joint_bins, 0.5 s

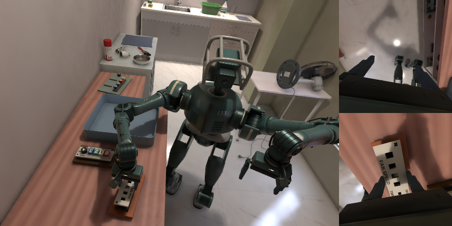R joints 89 29 -76 71 84 -103 26, 564 -181 877, 0 0 -100, 26 -96 0, 56. L joints 146 48 -123 96 -55 99 -140, 418 270 1045, 0 0 -100, 0 -100 0, 110. Torso joints 246. Base. Camera 932 85 1630, -74 -27 -62, -42 90 12

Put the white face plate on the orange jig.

124 129 127 130 126 132 128 107 128 128 128 128 128 128 128 255 128 128 128 128
